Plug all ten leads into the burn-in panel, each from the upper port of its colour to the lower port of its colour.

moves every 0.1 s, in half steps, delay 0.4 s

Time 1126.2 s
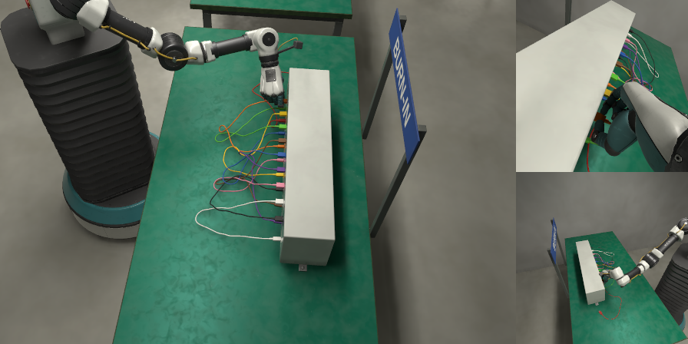C555 R526804537528596501495503400005t519532608i518558609m506545563r490543555l478542550e434763551

R505492502495502504500
R505492502500502504500
R505494502503500503500
R504494500504498499500
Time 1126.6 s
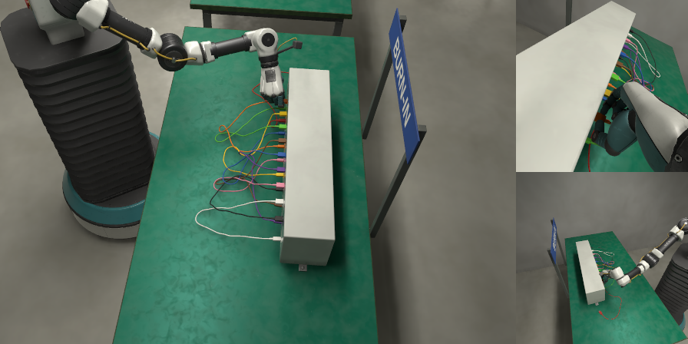C555 R526804537530596501496503400005t519532608i518558609m506545563r490543555l478542550e433763551

R507494502500498496500
hold
hold
hold
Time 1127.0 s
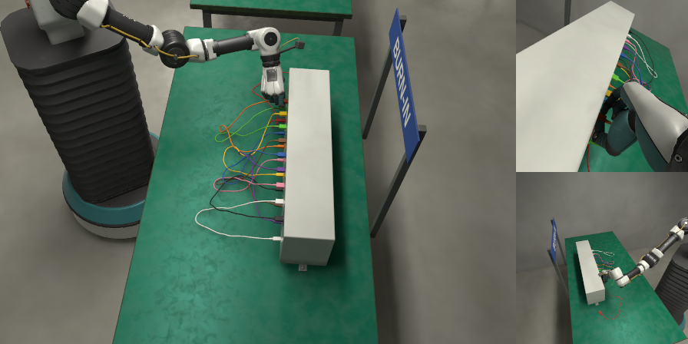C555 R527804537526596501495502400005t518532608i518558609m506545563r490543555l478542550e435761552

R507494502501500497500
R510494503
R510492503500500500500
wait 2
R505494502
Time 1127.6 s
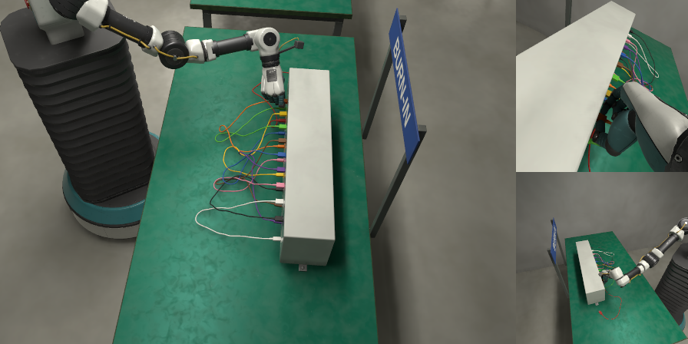C555 R527804537528596501495503400005t517532607i518558609m506545563r490543555l478542550e435761552

R501496502
R498496501
R496496500499498498500
R492498501
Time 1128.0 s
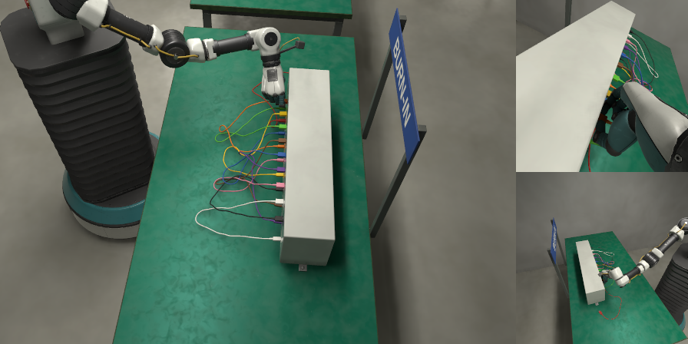C555 R527803537527596501495503400004t517532607i518558610m506545563r490543555l478542550e435761552

R491498499
Rt501514490i504481487m500500499
hold
R494498500t500516489i505479485
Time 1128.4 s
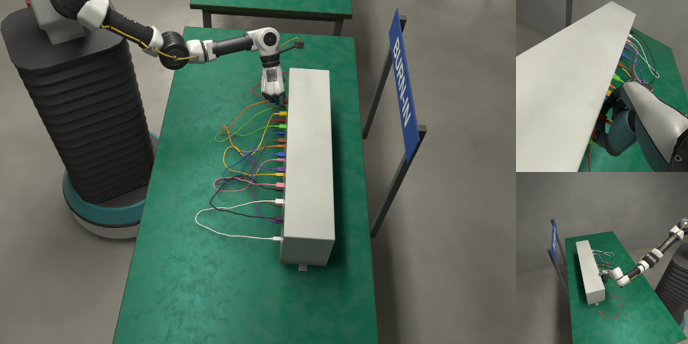C555 R527803537528596501496502400004t517532607i518558609m506545563r490543555l478542550e434762552

Rt500518487i505478483
hold
Rt500515492i504482488
Rt500505498i501493497
Rt500499500i500501500
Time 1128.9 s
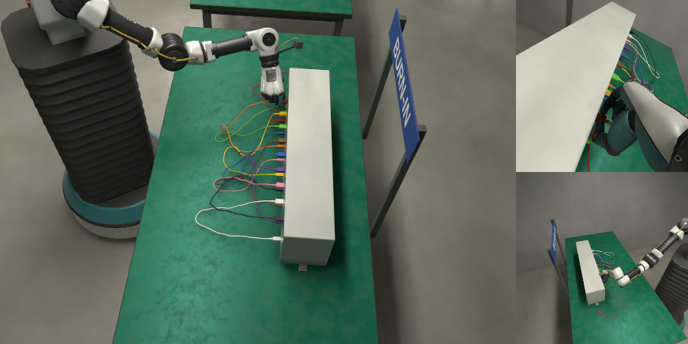C555 R527804537528596501496502400005t518532608i518558609m506545562r490543555l478542550e434763551

Rt500496500i499503500
Rt500495500i499506500
Rt499490500i499512498m500499505r500498504l500498504
Rt499494499i499508498m500499508l500499503
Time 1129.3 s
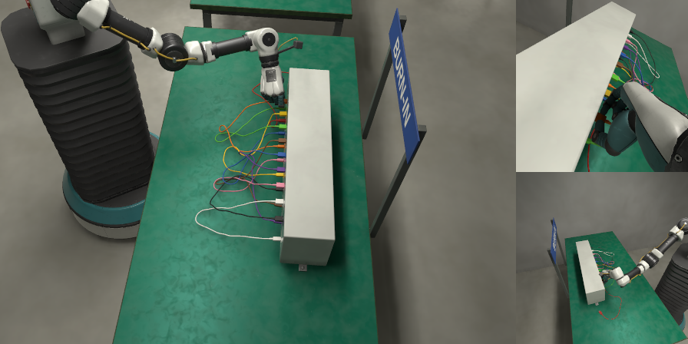C555 R526804537528596501496502400005t518532608i518558609m506545562r490543555l478542550e433763551

Rt500500499m500499509r500498507l501498506
R496492501t500503499m500500506l501499502
R488484502499500498500t500503499i500499500m500500504r500500502l501498503
R480478503500500496500m500500503r500500502l501499503
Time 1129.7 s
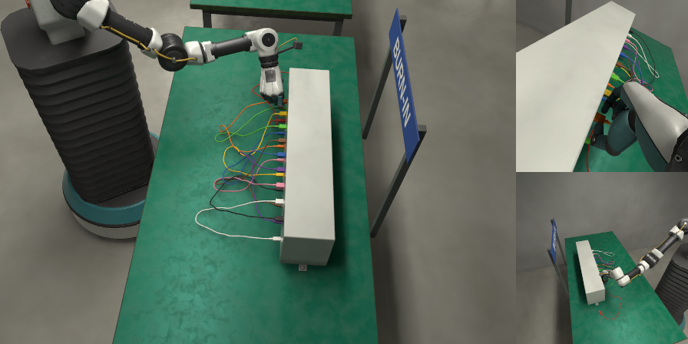C555 R526804537528596501496502400014t518526608i517564609m506545563r490543556l478541551e433763551

R469482503498502488500r500500502
R463488503496502482500
R463496503496502482500r500500502l500500501
R472496504497502486500
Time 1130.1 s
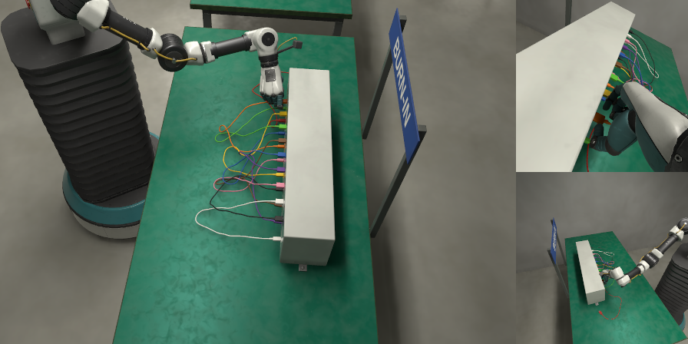C555 R526803537529596501496502400016t517525607i517569608m506544572r490541563l479539556e433764551

R484496502r500499501
hold
Rl500501501
hold
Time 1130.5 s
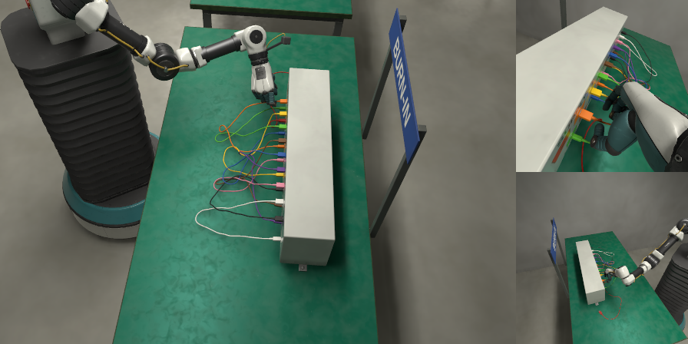C555 R520801537538593499495501400015t517526606i517568608m506543574r490541565l479539559e425772548

hold
Rt500505500i500495500
R498496501
Ri500495500
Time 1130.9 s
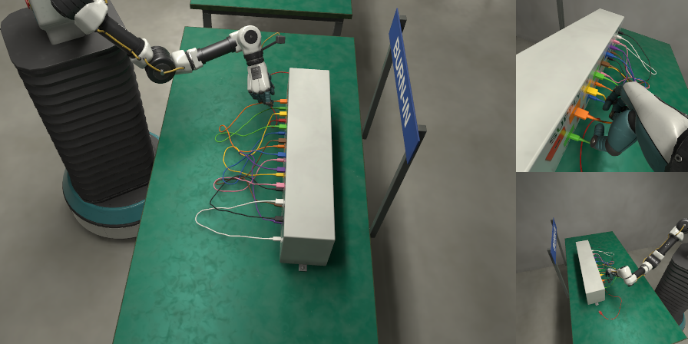C555 R518801537541591498494500400015t517526606i517568608m506543574r490540566l479539559e422774548

Ri501495500
Rt500501500i501495500
Rt500497500i501495500
Rt500496500i500495500
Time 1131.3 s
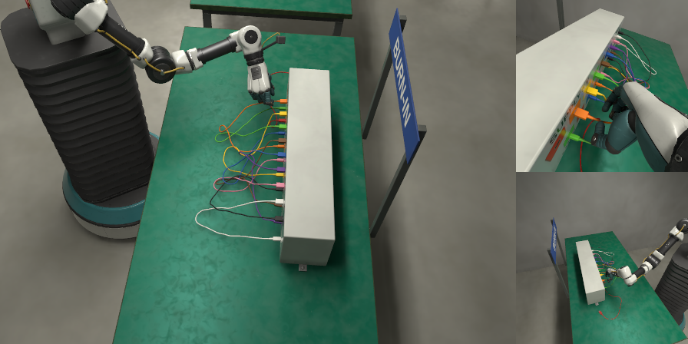C555 R518801537541591498494500400009t517530606i518564608m506543574r490540566l479539560e423773548

Ri500495500
Ri500495500
Ri501495499
Rt501505498i501496497m500500499l500500499
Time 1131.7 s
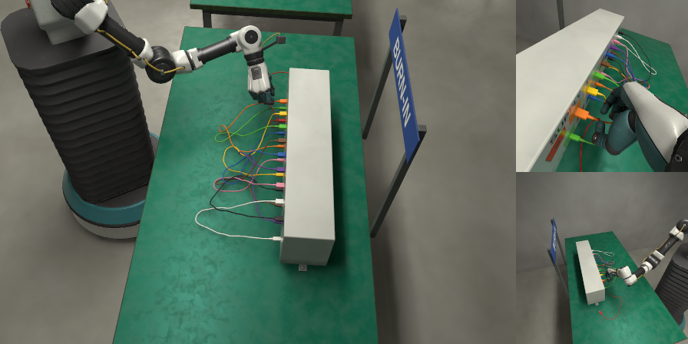C555 R518801537541591498494500400006t517531606i519559608m506543574r490540566l479539560e423773548

Rt500504500i500497500m500500501
Rt500504501
Rt500504501m500500501
Rt500505500
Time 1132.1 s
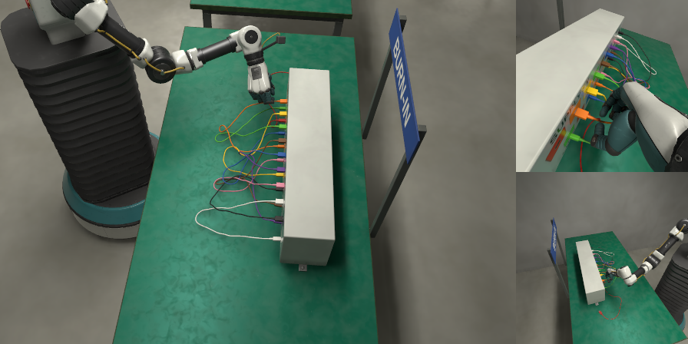C555 R518801537541591498494500400006t517527606i519553608m506543574r490540566l479539560e423773548

Rt500505500l500500501
Rt500495500i499514500
Rt500493500
Ri499512500
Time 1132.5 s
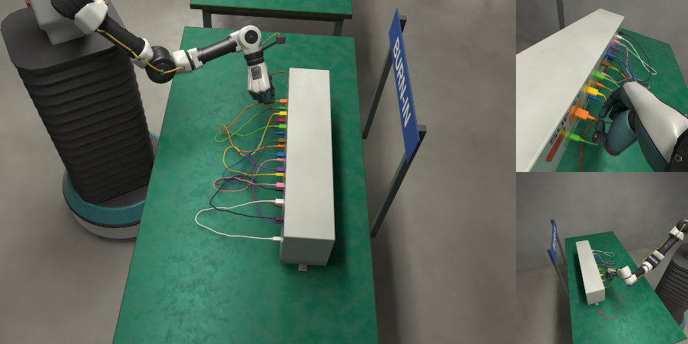C555 R518801537541591498494500400000t518533607i519551608m506543575r490540566l478539559e423773548

hold
hold
hold
R504500500499500503500
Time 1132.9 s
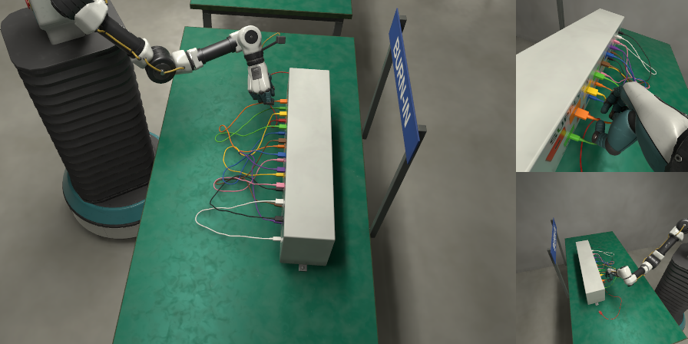C555 R518801537541591498494500400008t518531606i518563608m506543575r490540566l478539560e423773548

R513508500499500509500
R522512500501500515500
R522512500501500515500
R515508501502500510500
R504502500500500506500
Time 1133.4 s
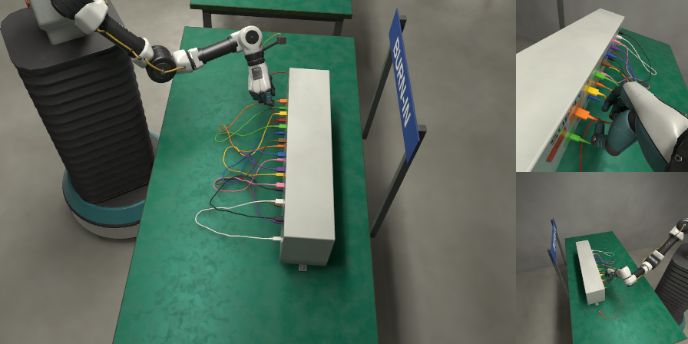C555 R519801537539592497494500400010t518529606i518565608m506543575r490540566l478539560e423773548

hold
hold
hold
R496496501500504500500
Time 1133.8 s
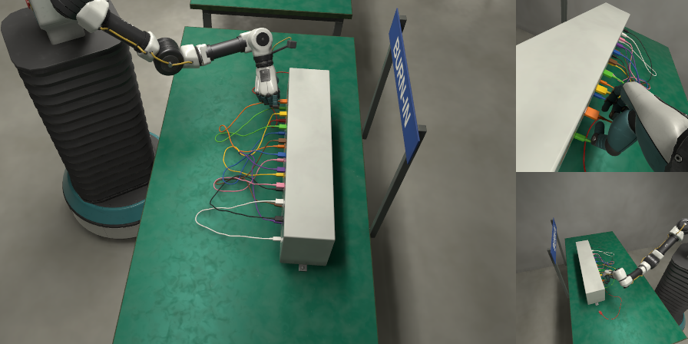C555 R523805537531595498494500400010t518529606i518565608m506543575r490540566l478539560e429767551

R496498501500508500500
R496496501500512500500
R494496500500510500500
R496496500500506500500
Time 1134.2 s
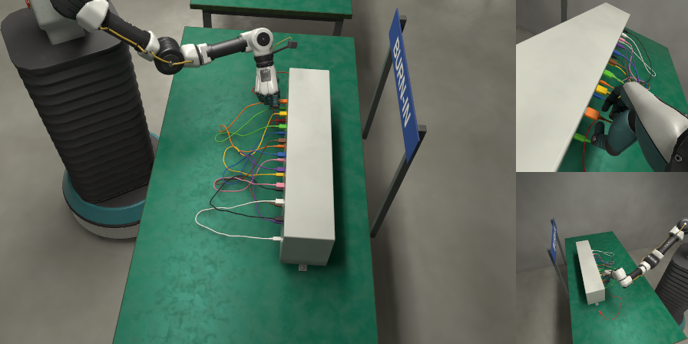C555 R523804537530595498494500400010t518529606i518565608m506543575r490540566l478539560e430767551

hold
hold
Rt500505500i500494500
hold
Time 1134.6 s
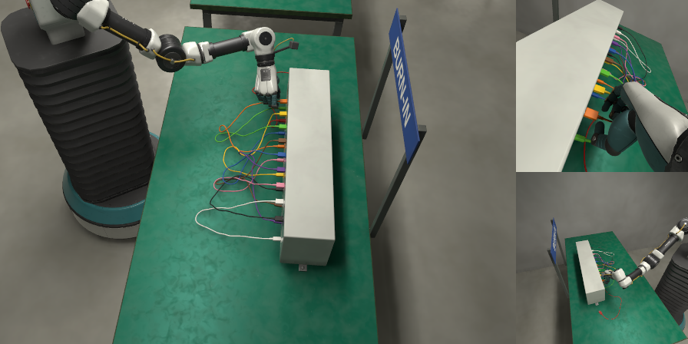C555 R522805537530595496487500401010t518529606i518565608m506543575r490540566l478539560e431765552

hold
Ri501494499
Rt500501500i501494500
Rt500501500
R496496501t500503500i501495500
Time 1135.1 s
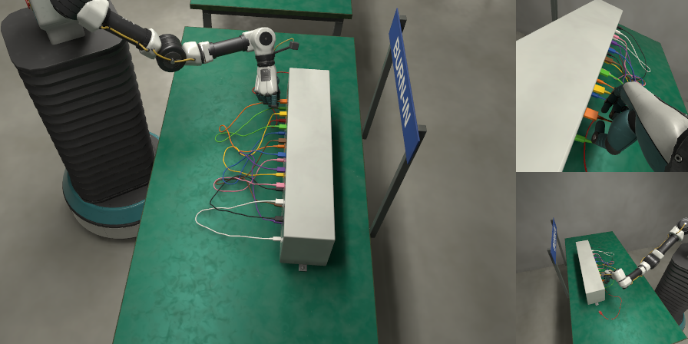C555 R522805537530595496487500401007t518531606i518562608m506543575r490540566l478539560e431765552

Rt500503500
Rt500504500i500497499
Rt500499499i500499499
Rt500503498i500495497m500500498r500500499l501500499
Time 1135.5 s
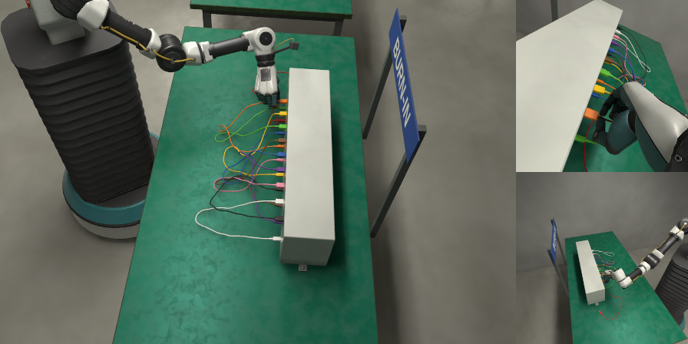C555 R522805537530595496487500401000t518535606i519555608m506543575r490540566l478539560e431765552

Ri501495497r500501498l501500498
Rt500504498m500500497
Ri501495498r500501498l500500498
Rt500505497i501494497m500500498l500500498
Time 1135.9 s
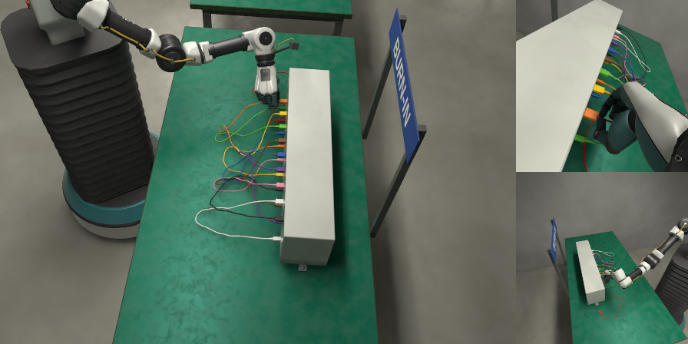C555 R522805537530595496487500401000t518536607i519553608m506543575r490540566l478539560e431765552

Rt500506497m500500498r500500498
R498494501i501493496
R500494500501500502500t501508496l500500499
R503494501i502492495m500500499
R504492500501500502500
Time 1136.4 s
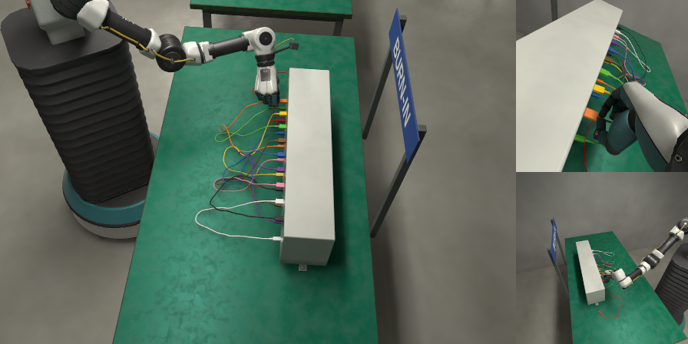C555 R522805537530595496487500401000t518536606i519551608m507543571r490541563l479539558e431765552

R504492500t501510495i502491494m500500498r500501499l500501499
R506492500500500504500
R506494500501502502500t502511494i502490493r500501499
R507494502506504498500
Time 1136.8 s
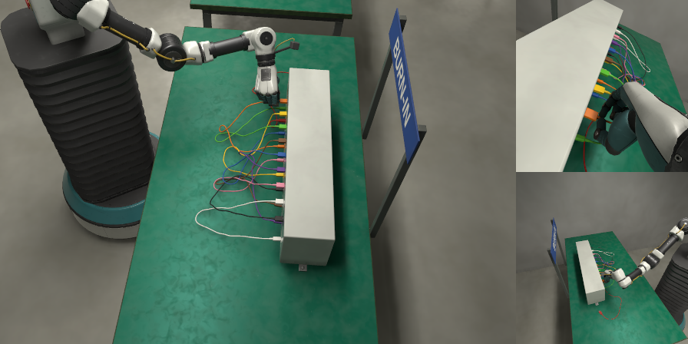C555 R522804537529596496487500401000t517536606i519551608m507543570r490541562l479539556e432764553

R507496502506504493500t503512494i502488492r500500499l501500499
R509494501497498493500
R511494500492494496500t503513493i502487491m500501499r500500499
R511494500490492502500
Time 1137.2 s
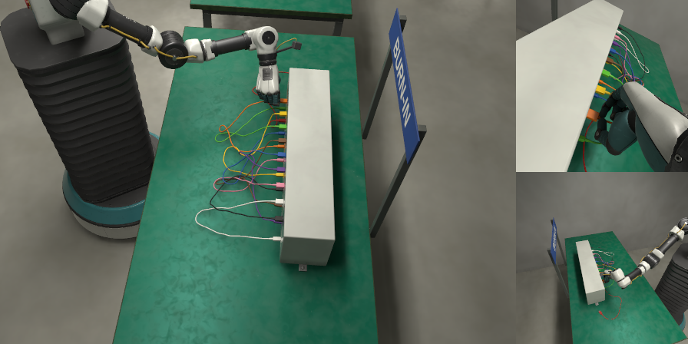C555 R523804537526596496487500401000t516537606i519551608m507543568r490541561l478540555e434762553

R513492500494496502500t504514492i503486490m500501498r499500499l500500499
R513492501501500504500
R513492501506504500500t504515491i503485489r500501498
R513494501
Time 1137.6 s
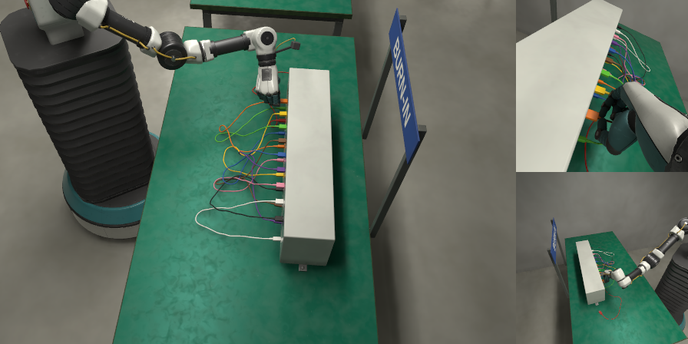C555 R523804537529596496486500401000t516537606i520552609m507544568r490541560l479540554e433763553

R513494501500500496500t504516490i504484488m500500499r500501499l500501499
hold
Rt504518489i504483487
hold
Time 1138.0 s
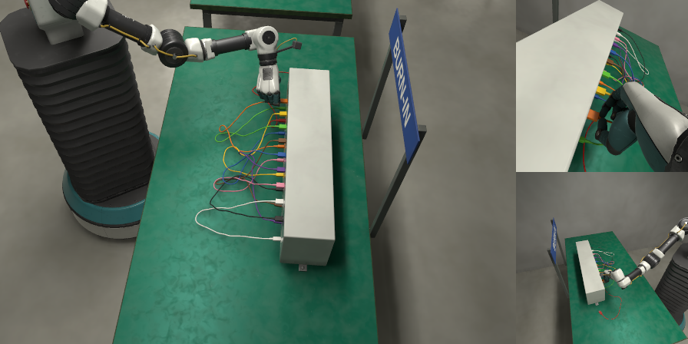C555 R523804537526596496487499401000t515537606i519552609m507545566r490542559l479540554e434762554

Ri505482486m500500499r500500499l500500499
Rt505519488i505481485
R509496501
R504496500t505520487i505480484m500500499r500501499
R501496502
R498498501
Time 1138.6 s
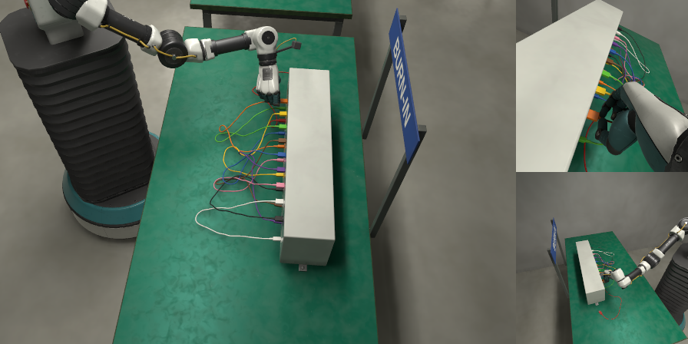C555 R523804537528596496486500401000t515537606i519552609m507545564r490542558l478541552e434762554

R496498501
R494498502
hold
Rt504517490i504483487m500501499r500500499l500501499
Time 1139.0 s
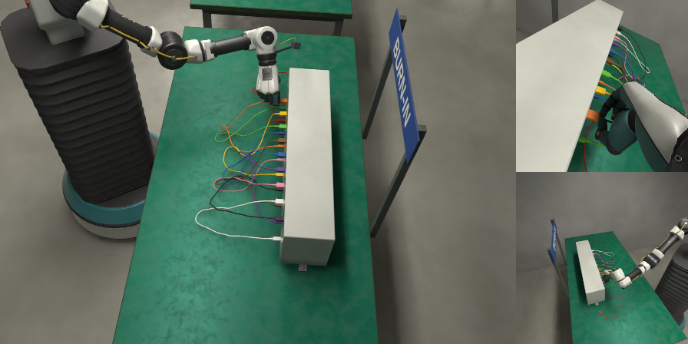C555 R523804537528596496487500401000t515537606i519552609m507545563r490543557l478541552e433763553

Rt503513493i503487491m500501498r499501498l500501498
Rt503510495i503489493
Rl501500500
Rt502509495i502492493m500499501r500499501
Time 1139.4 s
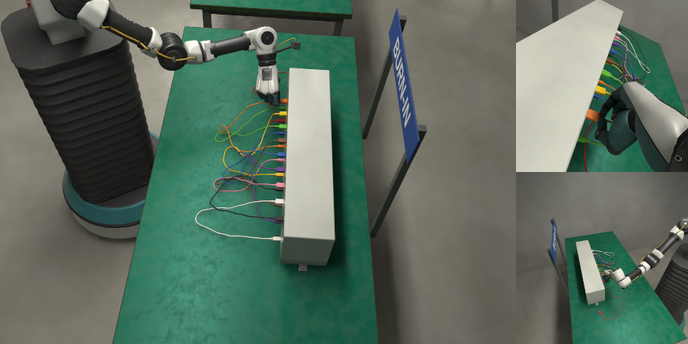C555 R523804537528596496487500401000t516537606i519552609m507545563r490543557l478541552e433764553

Rt501501500i500501497m500501504l501498503
Rt501493500i499512499m499500508r500498505l501497505
Rt501490500i498515499m499498511r500498506l501497508
Rt500490500i498514500m500496506
Ri499506500m500498504
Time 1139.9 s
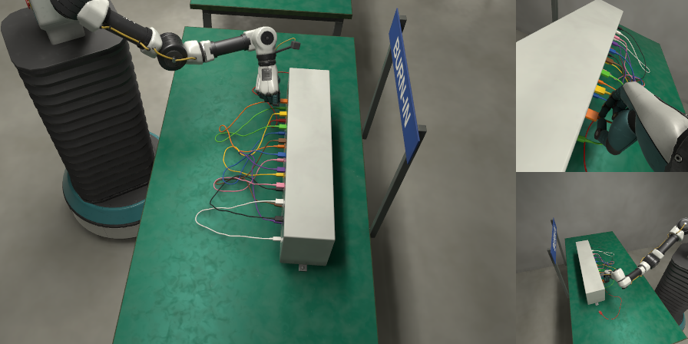C555 R523804537528596496487500401000t516537607i519551609m507545562r489544555l478542550e432764553

Rt500498500m500500502r500500502
Rm500501502r500500502l500500501
R494490500
R487480500500498496500r500500502
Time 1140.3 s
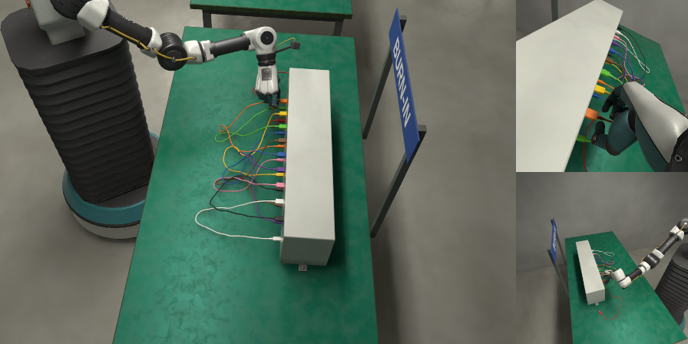C555 R522804537528596496487500401011t517529606i517566607m506543572r490541561l479539558e432764553

R481478501499494492500r500500502
R477482500499490485500
R477490502498490484500r500499501
R482494503499492485500
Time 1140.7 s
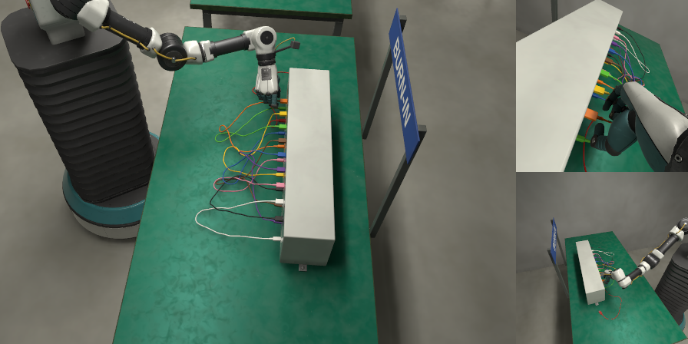C555 R522803537528596496487500401014t517527606i517567607m506543574r490541564l478539559e432764553

R488494502500494489500
hold
R498496501499500498500
hold
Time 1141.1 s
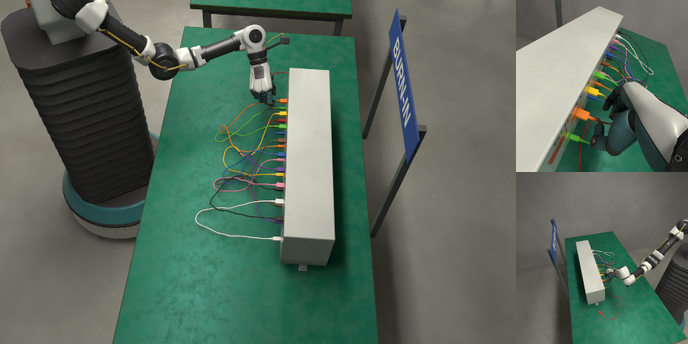C555 R519801537538593497493500400014t517527606i517567607m506543574r490540566l478539559e425771549

hold
R482482496500498500500
R463470488501496502500t500504499i500496499m500500499l501501499
R439470480501492502500t500502500i500498500m500501500l501500500
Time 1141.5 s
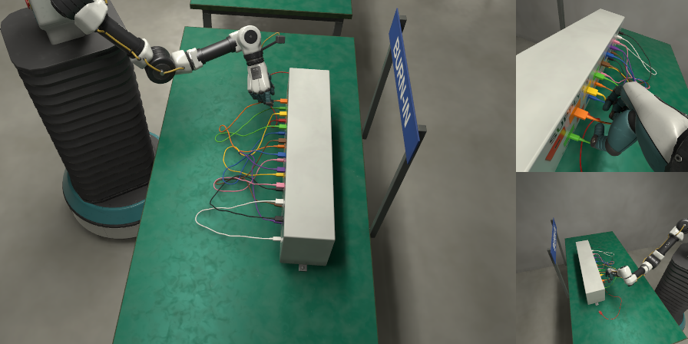C555 R518801537541591498494500400014t517527606i517567607m506543574r490540566l478539559e422774547

R423482476499490503500t500508498i501493498m500500499r500500499l500500499
R413504473500488504500t500499500i500500501m500500501r500500501l500500501
R415522472500490504500t500505498i501494498m500500499r500500499l500500499
R424542475500490504500t500497501i499503501m500500501r500500501l500500501
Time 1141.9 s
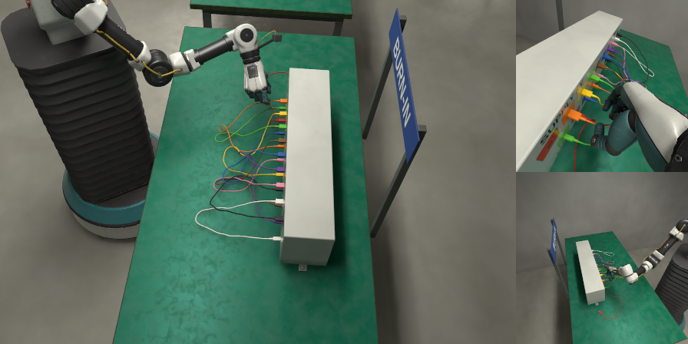C555 R514797536540592499496500400011t517528606i517566607m506543574r490540566l479539559e420775545

R437554481499492503500
R455550487501494502500
R469538492
R486518497500498500500
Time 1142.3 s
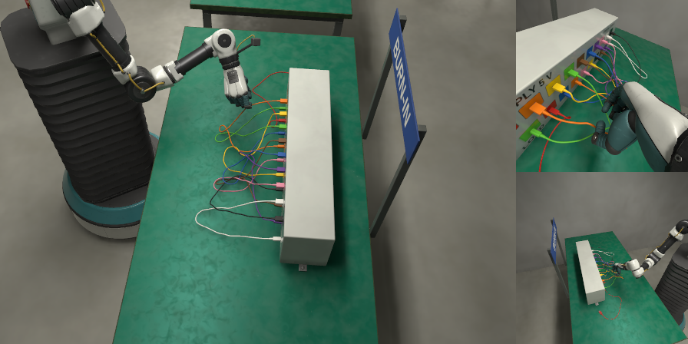C555 R497800530538592502504500400006t517532605i518561606m506543573r490540565l478539559e407782534

hold
hold
hold
hold
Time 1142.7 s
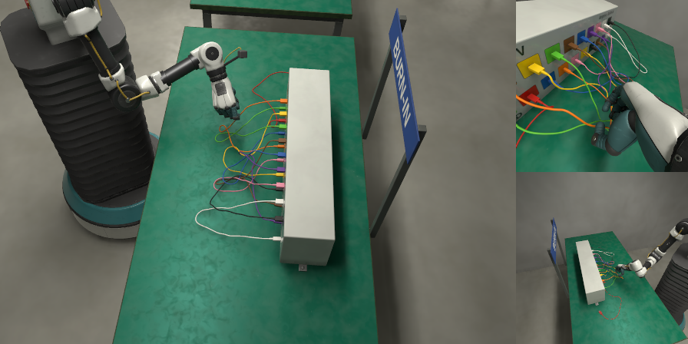C555 R488809528537593503508500400010t517529606i517565607m506543574r490540566l478539560e396786527

B501501501
B505507507
B513518518
B522531531
B528540540
B531545544
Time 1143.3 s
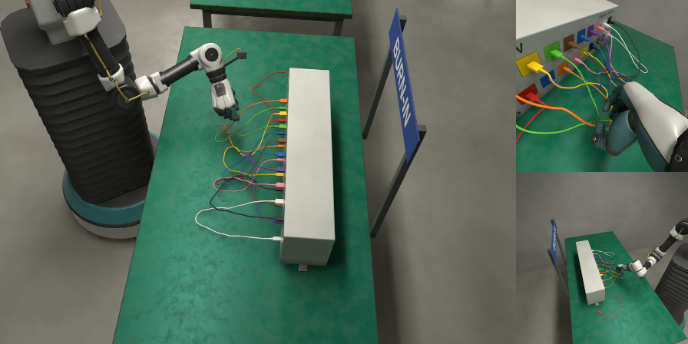C555 R488810528537593503508500400010t517529606i517565607m506543574r490540566l478539560e395786527

B531545543
B528540539
B521531531
B512518519
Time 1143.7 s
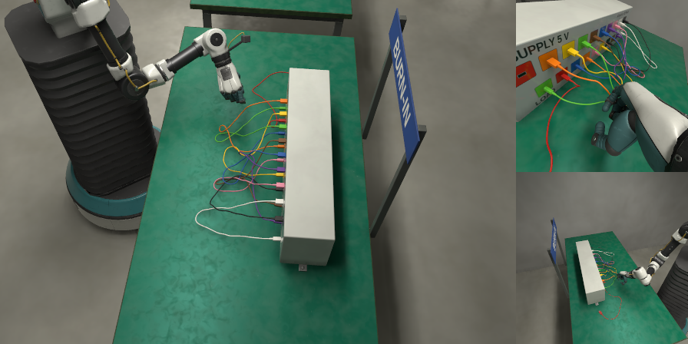C555 R494810553537593507517500401010t517529606i517565607m506543574r490540566l478539560e401786546

hold
hold
hold
hold
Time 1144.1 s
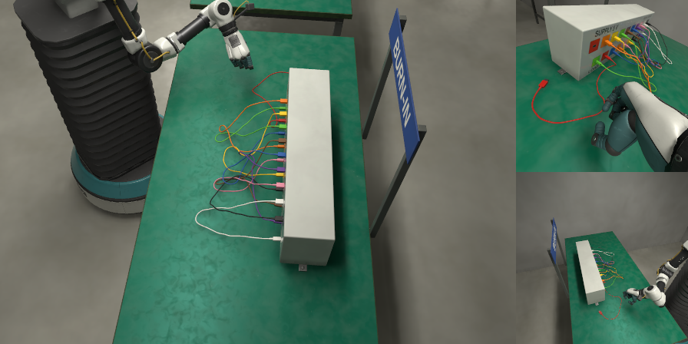C555 R498810593536593510528500404010t517529606i517565607m506543574r490540566l478539560e407786572

hold
hold
hold
hold
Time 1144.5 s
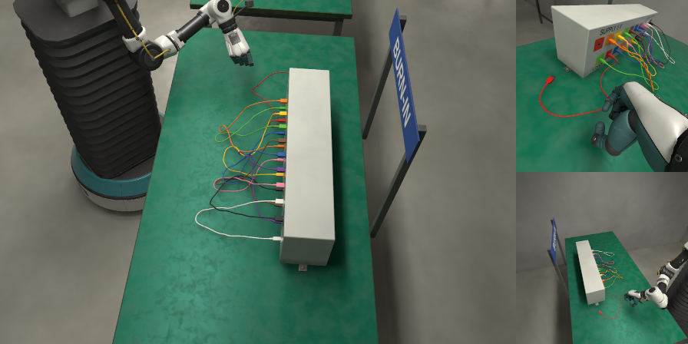C555 R498810594536593511529500404010t517529606i517565607m506543574r490540566l478539560e407786573

hold
hold
hold
R516512502498492502500
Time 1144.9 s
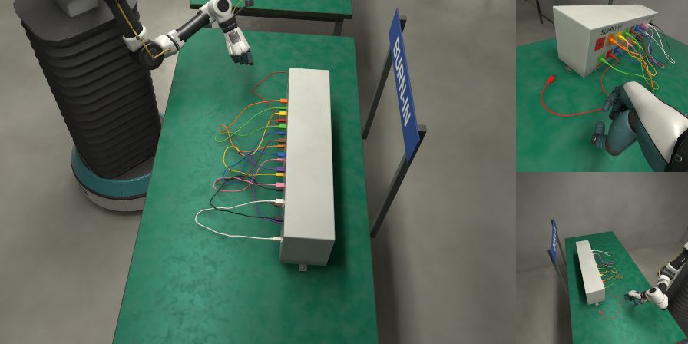C555 R498810596536593511529500404010t517529606i517565607m506543574r490540566l478539560e407786575

R537530503499482504500
R557546502497474507500
R565554502497470508500
R557548502497474507500
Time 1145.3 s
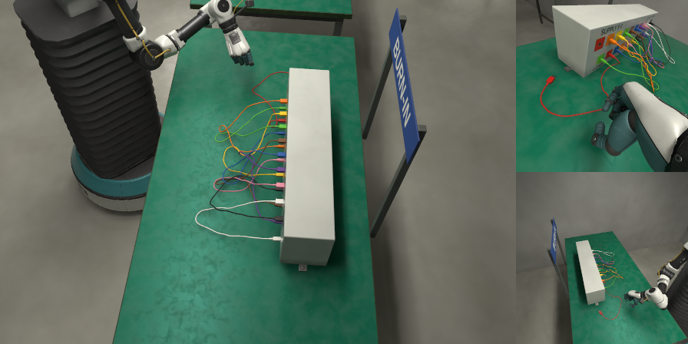C555 R498810595536593511529500404010t517529606i517565607m506543574r490540566l478539560e407786574

R541534502497480505500
R520516501
R506502501500496500500
hold
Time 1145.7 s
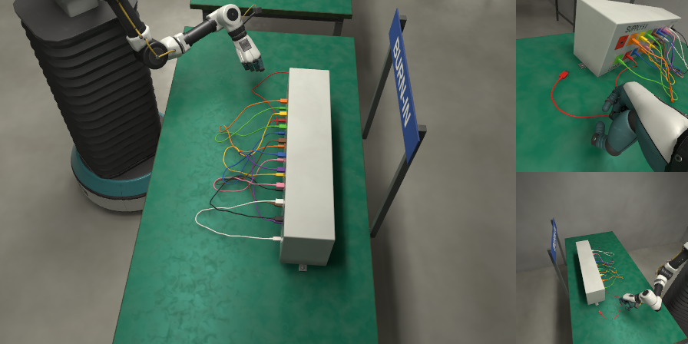C555 R508819595529595514544500410010t517529606i517565607m506543574r490540566l478539560e412784574

hold
hold
R514506510500506500500
R529516520498512500500
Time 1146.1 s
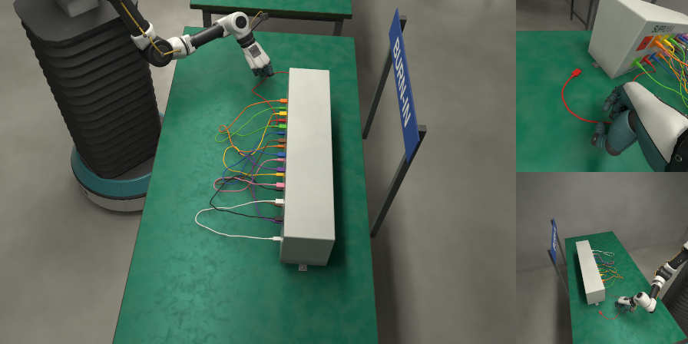C555 R514824596525596515551500414010t517529606i517565607m506543574r490540566l478539560e415783575

R545522532498518500500
R545524532500520500500
R534522525500514500500
R516522514500508500500
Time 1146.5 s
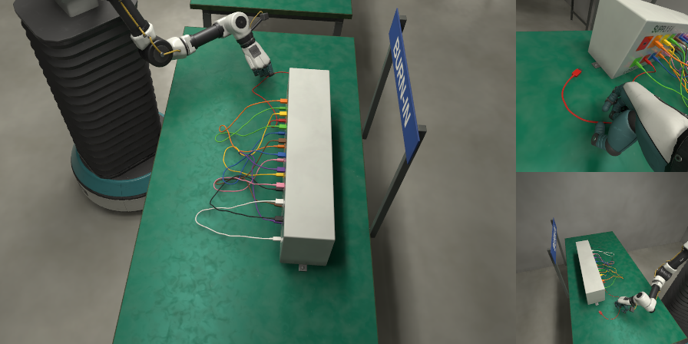C555 R514824596526595516552500414010t517529606i517565607m506543574r490540566l478539560e416783576

R505520503
R498520500
hold
R496506501
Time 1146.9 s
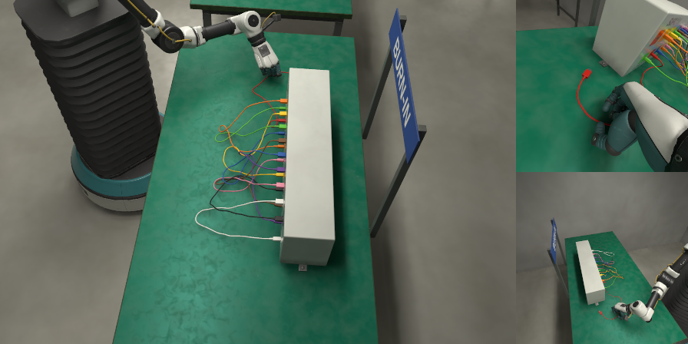C555 R523830602526596512540500408010t517529606i517565607m506543574r490540566l478539560e424778590

hold
Ri500499501
Rt500499502
Rt500504501i500496501
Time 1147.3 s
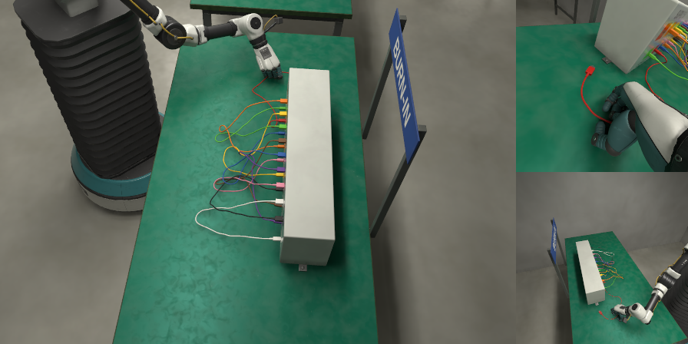C555 R524833602527596511539500408010t517529605i518565607m506543574r490540566l478539560e426777593

R496502501i500496501
R488502500500502500500i500495500
R469502496500504500500t500503500i501495500
R452502493500506500500i501495500
R444502490500506500500t499497500i500495500
R442500490500506500500t499495501i500496501
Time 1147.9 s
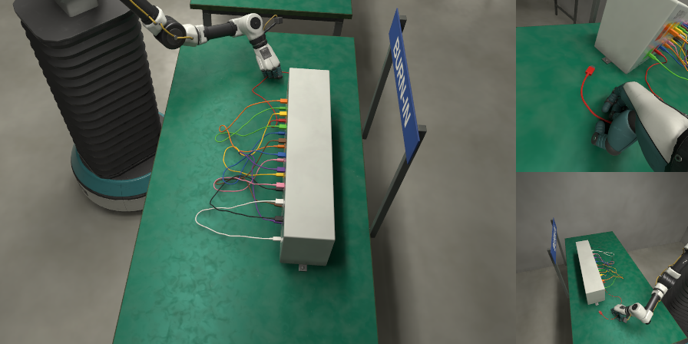C555 R524833602527596512539500408007t518531606i518563608m506543574r490540566l478539560e426777593

R444500490500506502500i500496501
R444500490498506502500i501496501
R444502492498506502500i501495499
R444502492500506500500i501495499
